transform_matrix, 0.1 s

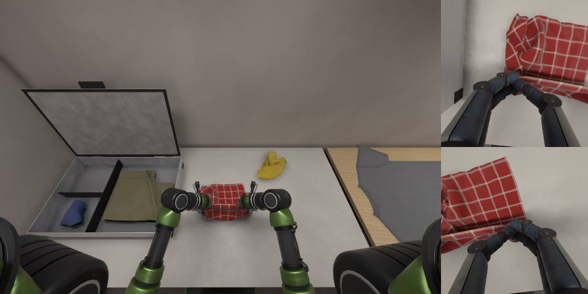R 365 -120 110, 19 0 -98, -13 -99 -3, 0, tips 0 -6 145, 12 2 146, -12 3 146. L 364 84 109, 20 0 -98, 9 -100 2, 0, tips 0 6 144, 12 -2 147, -12 -2 145. Base. Head 0 52. Camera 106 0 882, 62 0 -79, 0 -100 0
right matrix: 0.973 -0.127 0.191 0.365 -0.130 -0.991 0.005 -0.120 0.189 -0.029 -0.982 0.110; gripper: 0.000; thumb: 0.000 -0.006 0.145; index: 0.012 0.002 0.146; middle: -0.012 0.003 0.146
left matrix: 0.976 0.094 0.197 0.364 0.096 -0.995 0.002 0.084 0.196 0.017 -0.980 0.109; gripper: 0.000; thumb: 0.000 0.006 0.144; index: 0.012 -0.002 0.147; middle: -0.012 -0.002 0.145
base: 0.000 0.000 0.000
head: 0.002 0.906

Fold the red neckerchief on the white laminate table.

right matrix: 0.982 -0.128 0.139 0.335 -0.130 -0.992 0.005 -0.121 0.137 -0.023 -0.990 0.080; thumb: 0.000 0.021 0.128; index: 0.012 -0.020 0.134; middle: -0.012 -0.019 0.134
left matrix: 0.986 0.095 0.136 0.335 0.096 -0.995 0.002 0.083 0.135 0.011 -0.991 0.079; thumb: 0.000 -0.020 0.128; index: 0.012 0.021 0.134; middle: -0.012 0.016 0.134
